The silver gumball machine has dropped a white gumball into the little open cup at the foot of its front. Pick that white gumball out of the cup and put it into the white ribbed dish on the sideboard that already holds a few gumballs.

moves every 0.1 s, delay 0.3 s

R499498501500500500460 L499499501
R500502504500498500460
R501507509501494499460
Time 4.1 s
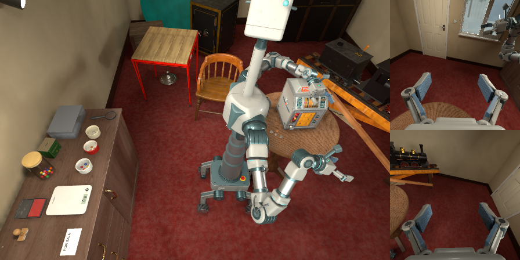C551 R651712372593537497507474404096e570758341 L677725481515520403402490482096e632735602

R503513515502490499460
R505519519502486499463
R505522522502483498500
R505524523503482498500
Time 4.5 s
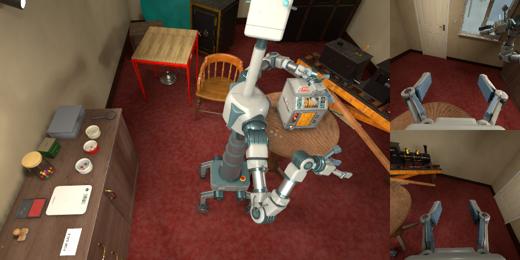C551 R652714374593536503513475404050e570760342 L677725481515520403402490482096e632735602

R506523523503482498500
R506524523503482498500
R505524524503483499500
R505524525503483499500
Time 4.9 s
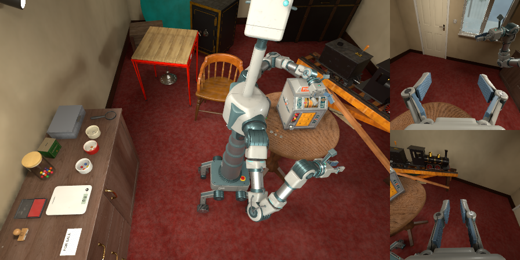C551 R655725383590534528536478409024e570773349 L677725481515520403402490482096e632735602

R505525527502482498500
R505527531502482498500
R505528536503482499500
R504530541503483499500
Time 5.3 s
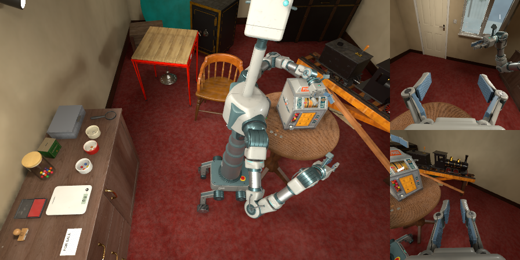C551 R658736394580530552559481421024e569783357 L677725481515520403402490482096e632735602

R504530544502484499500
R503529547502485499500
R502528548502486499500
R502528548502487499500
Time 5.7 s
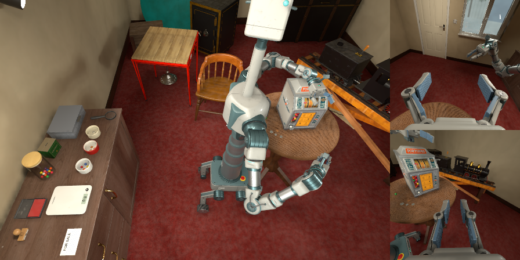C551 R661750410564526573577482439024e570791365 L677725481515520403402490482096e632735602

R502529548501487499500
R502529547501487499500
R502528547502487499500
R502528547502486500500
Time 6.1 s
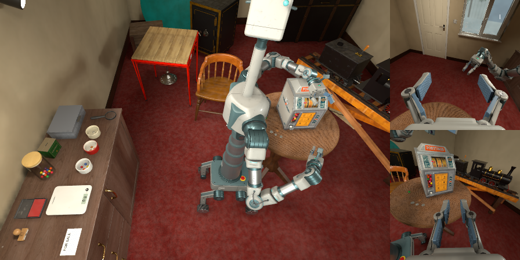C551 R663763431547522585588483456024e573797373 L677725481515520403402490482096e632735602

R502528546501486499500e520510526
R502528546501487499500e520510528
R502528546501488499500e520508528
R502529546501488499500
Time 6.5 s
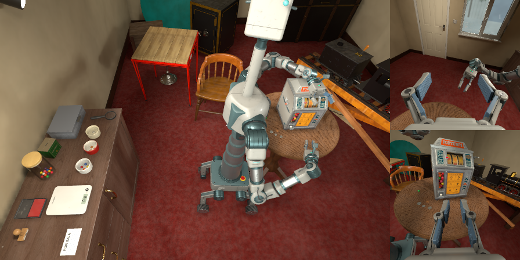C551 R664776452528519594595482475024e579802382 L677725481516520403402490482096e632735602

R501528544502489499500
R500526540503490499500
R499523534503493499500
R498520528502495499500
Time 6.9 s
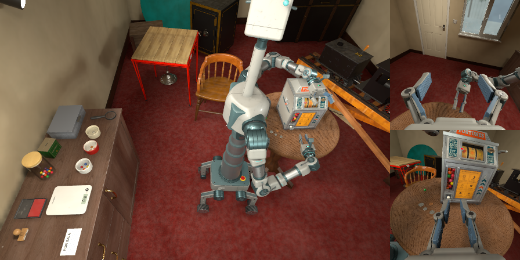C551 R666789472510515598598481493024e588806395 L677725482515520403402490482096e632735602

R498515521502497499500 L498498499
R498510515502498500500
R499506508
hold
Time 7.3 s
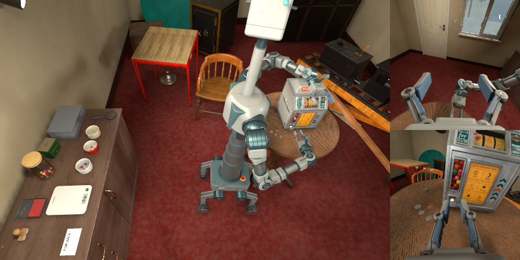C551 R666799487499510599598479503024e592808405 L677725482515520403402490482096e632735602

R499499499
hold
hold
hold
hold
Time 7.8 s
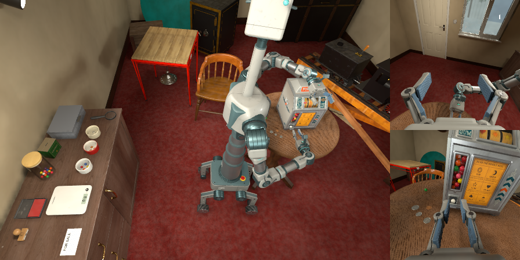C551 R666801490498509600598480504024e593808409 L677725482515520403402490482096e632735602

R499498499
R498497498
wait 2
R499499500
R498501506
R497503513e501501512
R497505519e501501516
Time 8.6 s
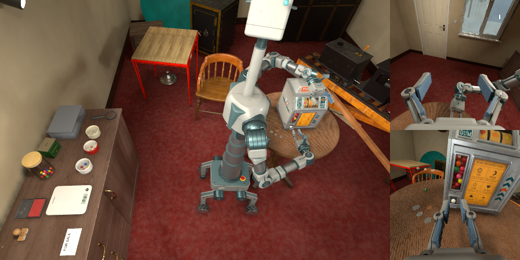C551 R666801490498509600598480504024e592808408 L677725482515520403402490482096e632735602

R496507522500499499500e502501516
R496506521
R497505517499500500500
R498503512
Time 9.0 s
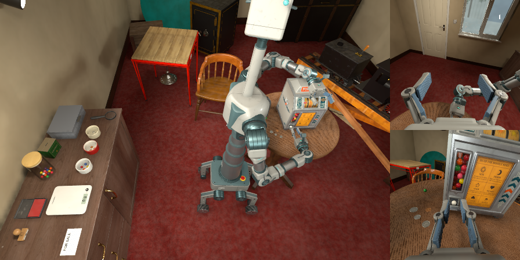C551 R665803495498509600598480504024e592809412 L677725482515520403402490482096e632735602

R498501508
R498500503
hold
hold
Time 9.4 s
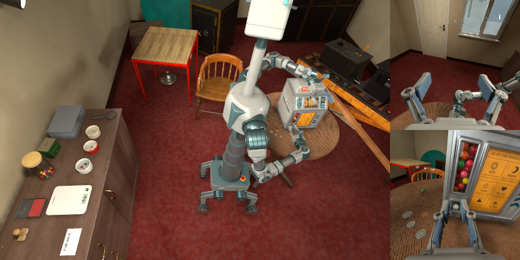C551 R664806503497509600598479505024e593809417 L677725482515520403402490482096e632735602

hold
hold
R500501502
R500503504501501500500
R500503505
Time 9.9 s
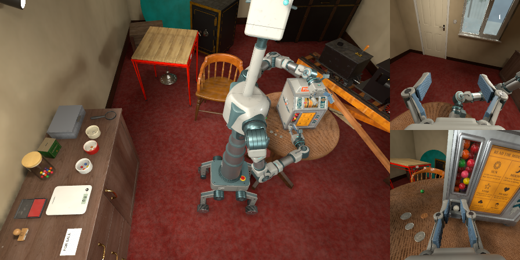C551 R664806504497510600598479505024e593809418 L677725482515520403402490482096e632735602

R499503504
R498502503
hold
R497499501
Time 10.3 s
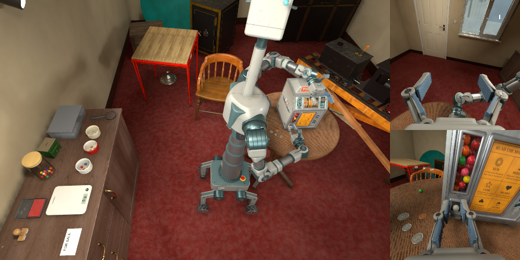C551 R665807506498509600598479504024e593809419 L677725482515520403402490482096e632735602

R497499500
R497499500
R497499499
R496499499
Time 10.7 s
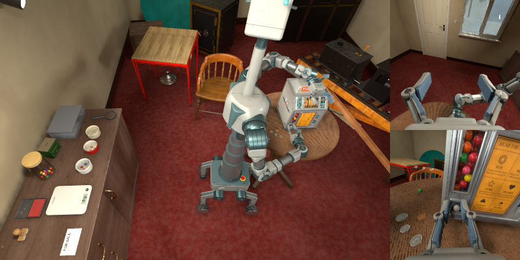C551 R664808507498509600598479504024e592809420 L677725482515520403402490482096e632735602

hold
R497499499
hold
R498498498
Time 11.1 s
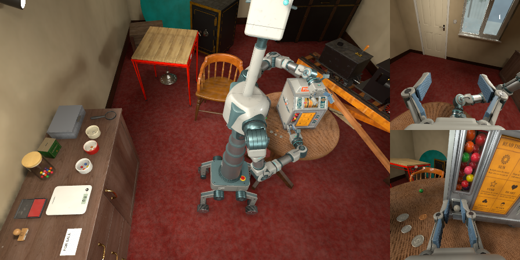C551 R663809507498509600598479503024e591810420 L677725482515520403402490482096e632735602

R498497498
R497497497
R497497497
R497497498
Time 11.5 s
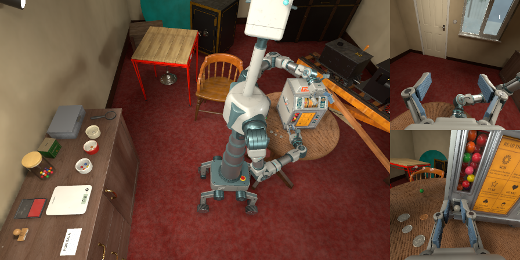C551 R663809507499509600598479503024e591810419 L677725482515520403402490482096e632735602

R497497498
R497498498
R496498498
R496497498
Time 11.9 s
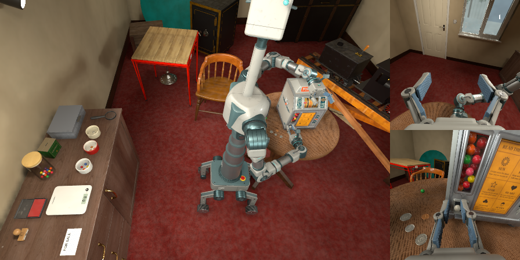C551 R662808506499509600598479503024e590810418 L677725482515520403402490482096e632735602

R496498498
R496498498
R496498498
R496499499
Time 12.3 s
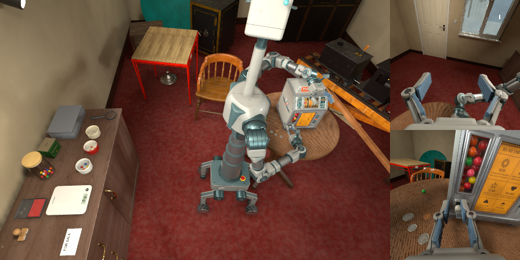C551 R661807505499509600598479503024e590810418 L677725482515520403402490482096e632735602

R496499499
R496499500
hold
hold
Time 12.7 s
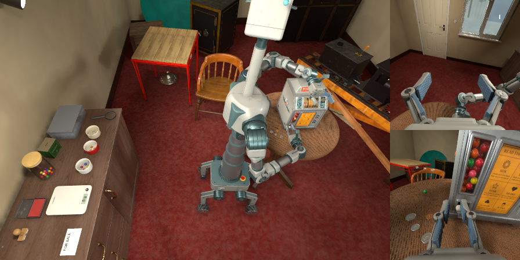C551 R660807505499509600598479503024e589810417 L677725482515520403402490482096e632735602

hold
hold
hold
hold
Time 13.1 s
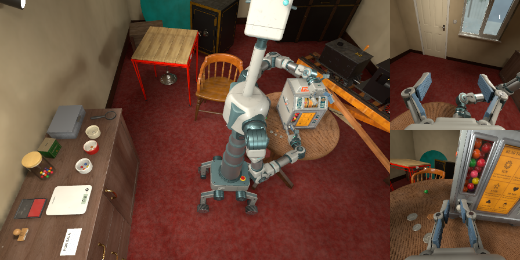C551 R659807505499509600598479503024e588810417 L677725482515520403402490482096e632735602

R499498499
hold
R500497498
R500497498500499501500
R502496498499500504500
R504497499497501506500
